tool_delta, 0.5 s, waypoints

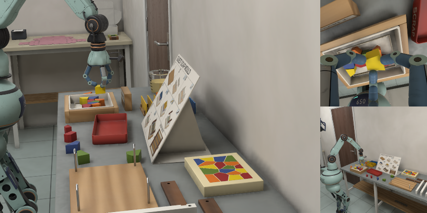R -255 470 2080, 0 100 1, -62 1 -78, 30, tips 0 -24 132, 20 11 132, -20 10 132. Base. Camera 586, -1 26 97, 100 3 0

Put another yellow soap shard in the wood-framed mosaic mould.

R511543532499500500486t500503498i496496497m504497498 B500500500
